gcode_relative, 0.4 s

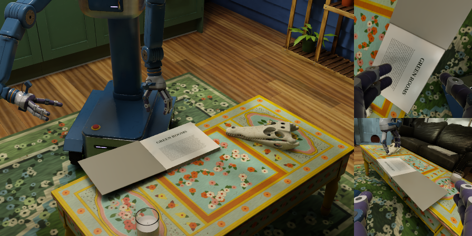R 622 -111 216, 3 96 -28, 96 5 26, 126, tips 0 -75 146, 12 74 147, -12 74 147. L 492 291 175, 29 14 -95, -38 -89 -24, 76, tips 0 52 146, 12 -42 147, -12 -42 147. Camera 1998 588 1181, -82 -12 -56, -15 99 1

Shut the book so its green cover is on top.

T2 G91 G1 X53.5 Y-75.9 Z-30.4 A5.3 B-8.2 C-12.1 S49.8
T2 M100 (thumb) 0.0 -10.9 0.0
T2 M100 (index) 0.0 7.1 0.0
T2 M100 (middle) 0.0 7.1 0.0
